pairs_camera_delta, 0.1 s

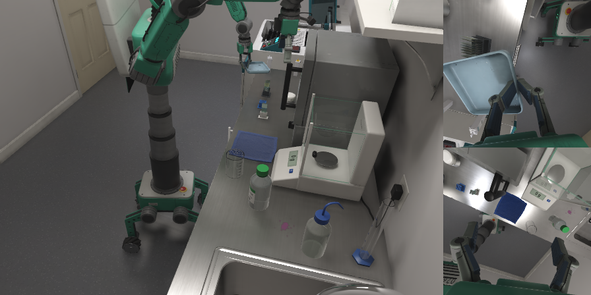R 221 -327 1188, -2 79 61, 0 61 -79, 116. L 128 -440 1820, 6 79 61, -97 19 -14, 3. Base. Camera 897, 2 -79 -61

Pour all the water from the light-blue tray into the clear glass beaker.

R: position x=+0 y=+0 z=+0 rotation rx=-0.1 ry=+0.0 rz=-0.1 | L: position x=+0 y=+0 z=+0 rotation rx=+0.0 ry=+0.1 rz=-0.1 grip=-3 | base forward=+0 left=+0 turn_left=+0.0
